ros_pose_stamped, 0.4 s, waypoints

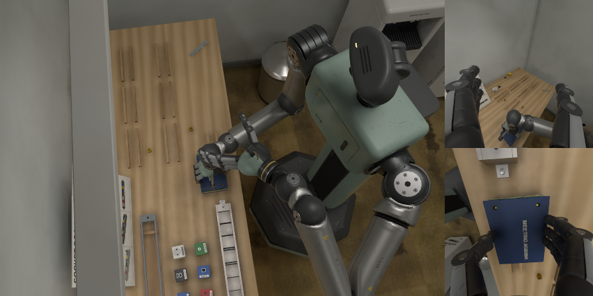R 439 -179 69, 0 0 -100, 95 -32 0, 80, tips 0 -47 145, 23 50 147, 0 50 147, -23 50 147. L 423 -106 622, 31 -92 -24, -94 -33 4, 126, tips 0 76 145, 23 -74 147, 0 -74 147, -23 -74 147. Base. Camera 626 278 1758, -15 -30 -94, -88 47 -1
right_pose: {position: {x: 0.4385, y: -0.1793, z: 0.0686}, orientation: {x: -0.814, y: -0.581, z: -0.001, w: 0.002}}
right_gripper: {position: 0.0797}
right_thumb: {thumb_x: 0.0000, thumb_y: -0.0475, thumb_z: 0.1452}
right_index: {index_x: 0.0230, index_y: 0.0500, index_z: 0.1467}
right_middle: {middle_x: 0.0000, middle_y: 0.0499, middle_z: 0.1466}
right_ring: {ring_x: -0.0230, ring_y: 0.0497, ring_z: 0.1466}
left_pose: {position: {x: 0.4233, y: -0.1065, z: 0.6222}, orientation: {x: 0.650, y: -0.444, z: 0.493, w: 0.370}}
left_gripper: {position: 0.1261}
left_thumb: {thumb_x: 0.0000, thumb_y: 0.0757, thumb_z: 0.1449}
left_index: {index_x: 0.0230, index_y: -0.0741, index_z: 0.1465}
left_middle: {middle_x: 0.0000, middle_y: -0.0741, middle_z: 0.1465}
left_ring: {ring_x: -0.0230, ring_y: -0.0741, ring_z: 0.1465}
base: {forward: 0.0000, left: 0.0000, turn_left: 0.000}

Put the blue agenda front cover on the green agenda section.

right_pose: {position: {x: 0.4385, y: -0.1805, z: 0.0637}, orientation: {x: -0.814, y: -0.581, z: -0.001, w: 0.002}}
right_gripper: {position: 0.0651}
right_thumb: {thumb_x: 0.0000, thumb_y: -0.0325, thumb_z: 0.1441}
right_index: {index_x: 0.0230, index_y: 0.0440, index_z: 0.1467}
right_middle: {middle_x: 0.0000, middle_y: 0.0429, middle_z: 0.1466}
right_ring: {ring_x: -0.0230, ring_y: 0.0418, ring_z: 0.1466}
left_pose: {position: {x: 0.4231, y: -0.1065, z: 0.6223}, orientation: {x: 0.650, y: -0.445, z: 0.493, w: 0.370}}
base: {forward: 0.0000, left: -0.0001, turn_left: 0.000}
